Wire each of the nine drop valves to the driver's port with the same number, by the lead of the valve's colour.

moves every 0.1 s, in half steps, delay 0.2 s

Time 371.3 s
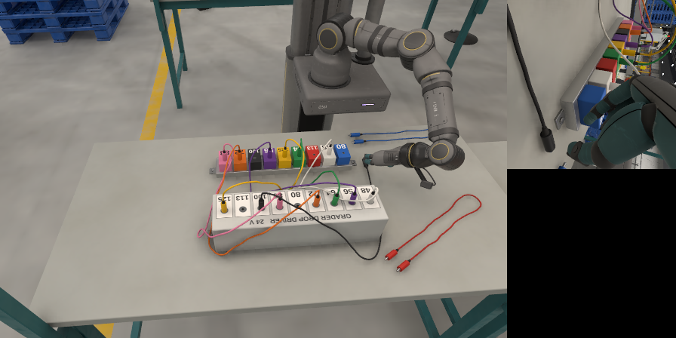C546 R586672423499571571400498501014t513521604i513558605m506537562e610607463

R499514512t500501500i500499500
R498528522t500506499i500494499
R498542532t500502500i500498500
R498548536t500503499i500497499
R498548536t501509498i501491498m500500498
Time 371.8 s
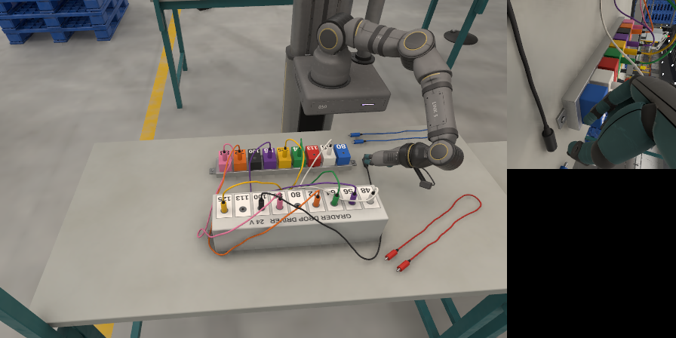C546 R586674424499571571400498501010t513523604i513556605m506537562e611608464

R496546534t500499500i500499500m500500501
R496540524t501505499i501495499m500500499
R497532514t499496501i499504501m500500501
R498520506
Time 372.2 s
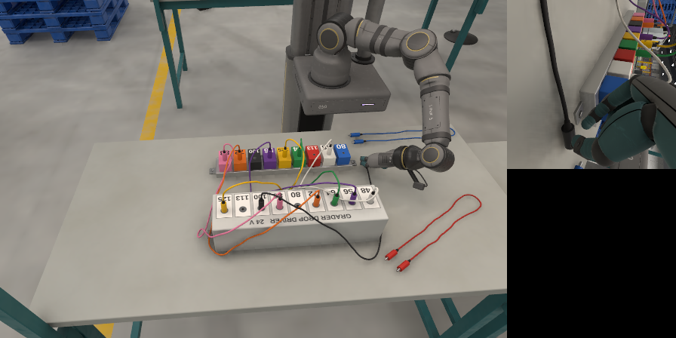C546 R586681429499570571400498501003t513528603i513550604m506537561e613609466

Ri499504501
R498506500t501497501
hold
Rt501502501i500497501
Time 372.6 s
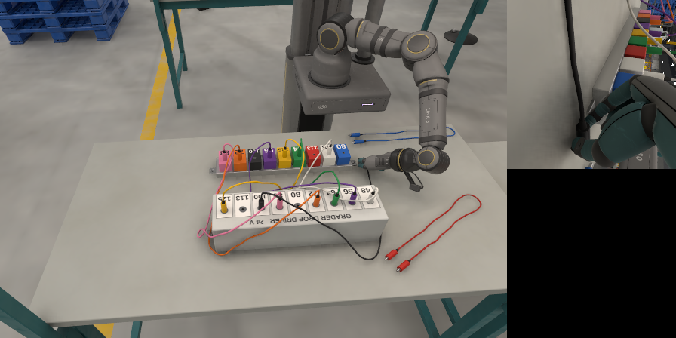C546 R586685431499571571400497501007t511526604i513553605m506537562e613610467

Rt501503501
Rt501504500i500496500
R500508502t502506500i501494500
Rt502504499i501495499
Rt502510497i502489496m500500499
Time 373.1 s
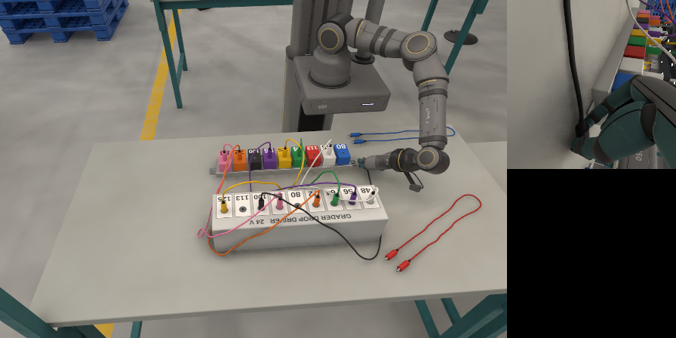C546 R586684431499571571400497501005t511527605i513551606m506537562e613610466

Rt503516494i503483493m500500497
Rt503517494i504481492
Ri504480492m500500497
R502510500500500498500t503517494m500500497
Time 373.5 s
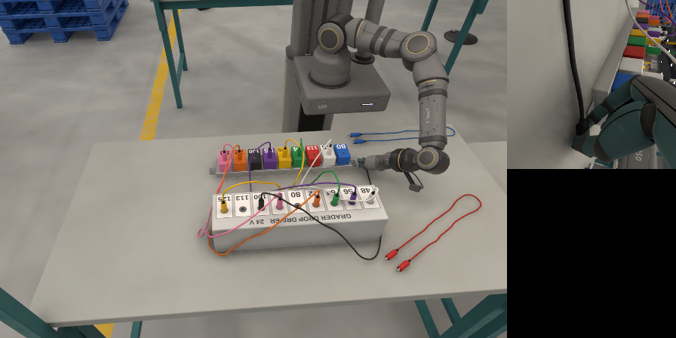C546 R586684431499570571400497501002t512530604i513551606m506537560e613610466

Ri500481492
Rm500500497
R500504502
R500498502
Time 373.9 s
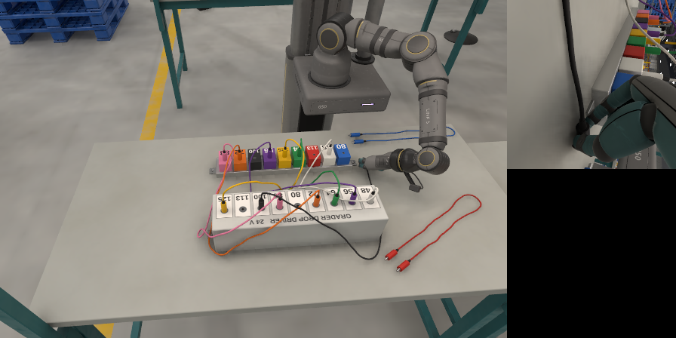C546 R586684431498570571400496501002t511530604i513550606m506537557e613610466

R500488502t502517493m500500498
R500474502
R500458500t501515495i503483494m500500498
R498446498t501509497i502489496m500501498
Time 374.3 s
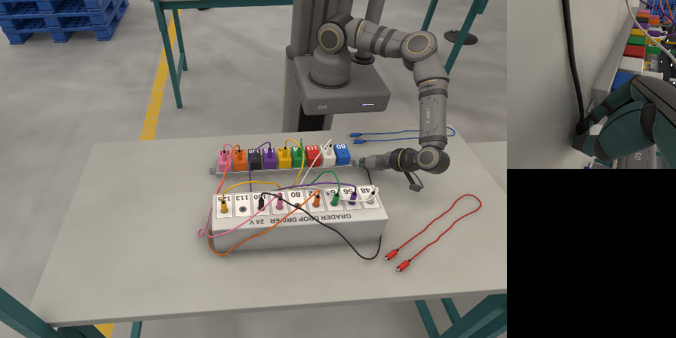C546 R586683431499570571400497501002t511530604i513550606m506537554e614609467

R498452500t501507498i501490497
R498466500
Rt502509498i501491497
hold
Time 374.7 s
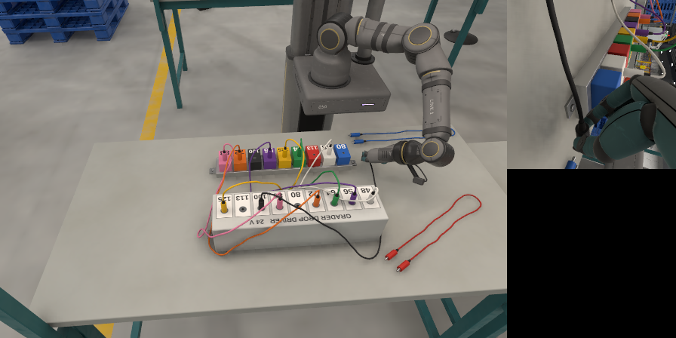C546 R586677431499570571400497502003t510528604i514550606m506538552e614605468

hold
hold
R498472498500498500500
R498442496498494500500
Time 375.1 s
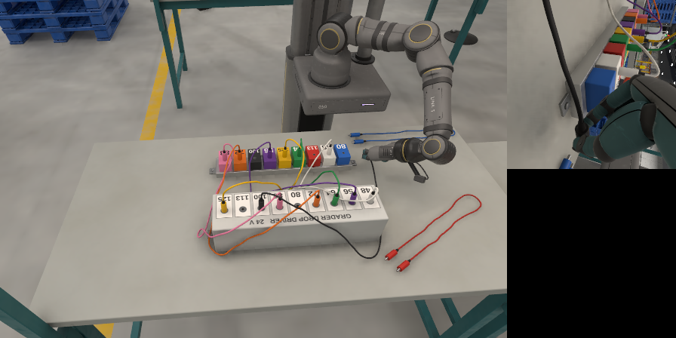C546 R586675431499570571400497501003t510528605i514550606m506538552e614604468

R498402494492484499500
R501374490486474499500
R499358484484468499500e507412567
R500352478482464497500t501510497i501490497e501416566
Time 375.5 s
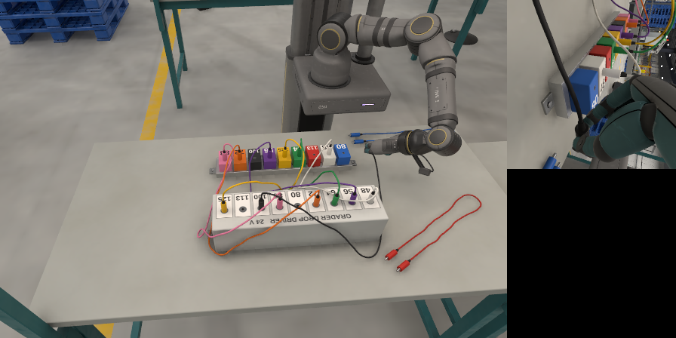C546 R586666430496572569400497497003t510528605i514550606m506538552e614600470

R498352468482462497500t501512496i501488496
R497354458482462495500t501514495i502487495
R494366437482462495500t502515495i503485494
R492382417482462495500t503516494i503483493
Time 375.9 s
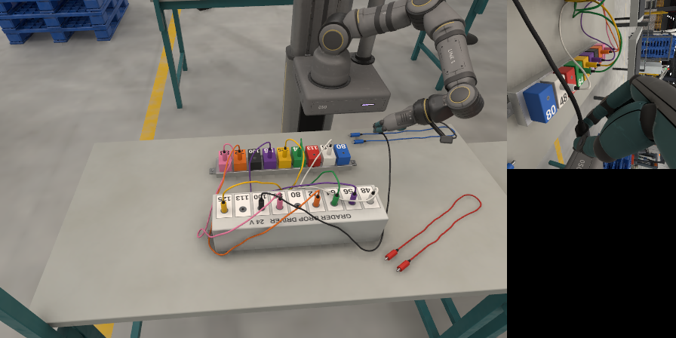C546 R586641425484579559403498476002t509529604i513550606m506538552e614583482

R489410393482462493500t504518493i502482492
R487436375482462493500i500483493
R483462363483462491500
R478480356483460489500t507515494
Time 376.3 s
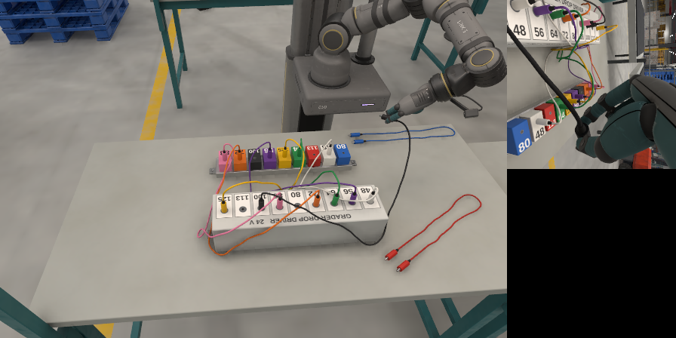C546 R584626411476585547410498457000t507531603i518548606m506538552e610579480

R468492355483460489500i503482492
R456498359483460487500
R439502365483462487500
R423502372485462485500
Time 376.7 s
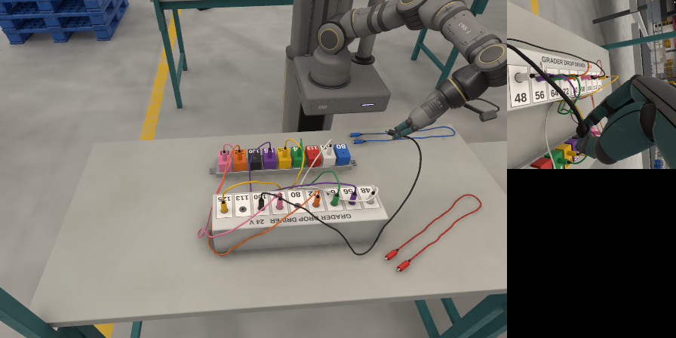C546 R580623388472590534420498440002t508529604i513549605m506538552e603583468

R404502387485460485500
R387500400485460483500
R371500423485460483500
R360500444487462483500
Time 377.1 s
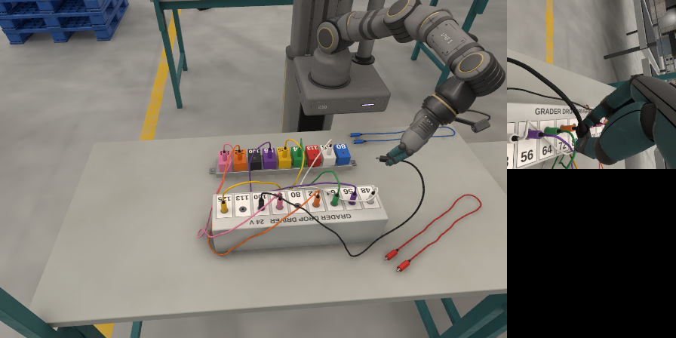C546 R570623372473593524432499426002t508529604i514549605m506538552e595585461

R350502464487462483500
R347502475489462481500
R345500485489462481500e406466499
R344500491489462481500e394476499
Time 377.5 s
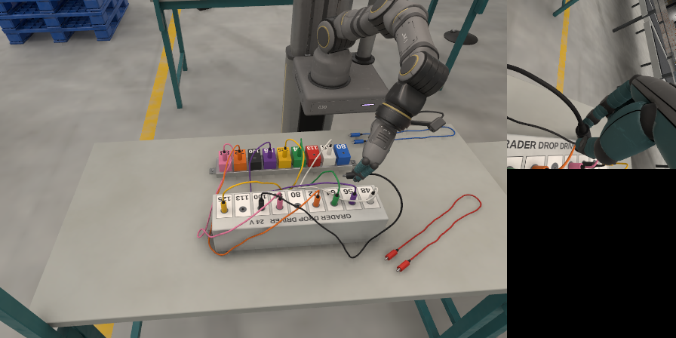C546 R549623362478597513449499414002t508529604i514549605m506538552e584581458

R344498501491462481500e386486500
R345498511491462481500t506515495i502486494
R349496532493460481500t506517495i502484494
R360496552493460481500t506516495i502486495
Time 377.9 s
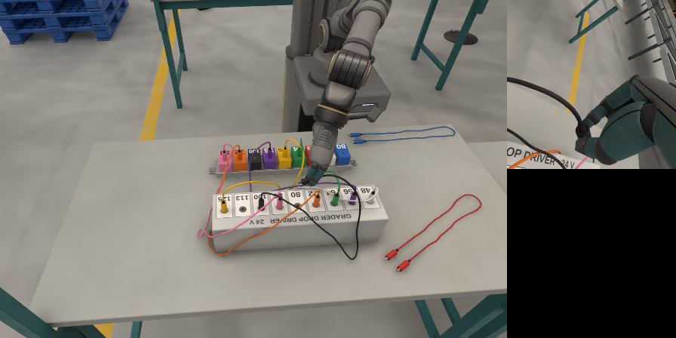C546 R525624361486599505467500406002t508529604i514549605m506538552e568577458

R386496584495462480500t505511497i502491497
R416496612497462480500t504509497i502492497
R453498633499462480500
R478498645499460480500t501509497i501490496
